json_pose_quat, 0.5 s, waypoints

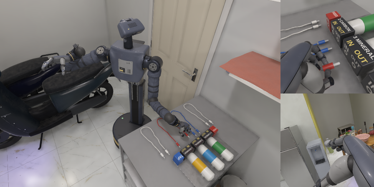R 495 -315 499, 88 17 -44, 34 -87 35, 96, tips 15 -12 123, 21 106 124, 4 106 125, -13 107 122, -28 104 102. L 335 577 45, 28 38 -88, 82 -57 1, 3, tips 18 -34 106, 18 -58 108, 7 -45 63, -10 -43 56, -22 -41 51. Camera 1071 480 1058, -69 -26 -67, -36 93 1
{"right": {"position": [0.495, -0.315, 0.499], "rotation": [0.057, 0.810, 0.247, 0.528], "gripper": 0.096, "thumb": [0.015, -0.012, 0.123], "index": [0.021, 0.106, 0.124], "middle": [0.004, 0.106, 0.125], "ring": [-0.013, 0.107, 0.122], "little": [-0.028, 0.104, 0.102]}, "left": {"position": [0.335, 0.577, 0.045], "rotation": [0.108, -0.860, -0.449, -0.217], "gripper": 0.003, "thumb": [0.018, -0.034, 0.106], "index": [0.018, -0.058, 0.108], "middle": [0.007, -0.045, 0.063], "ring": [-0.010, -0.043, 0.056], "little": [-0.022, -0.041, 0.051]}}

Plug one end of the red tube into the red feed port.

{"left": {"position": [0.240, 0.644, 0.046], "rotation": [0.081, -0.850, -0.476, -0.209], "gripper": 0.000, "thumb": [0.018, -0.037, 0.105], "index": [0.019, -0.053, 0.105], "middle": [0.007, -0.045, 0.062], "little": [-0.021, -0.041, 0.051]}}
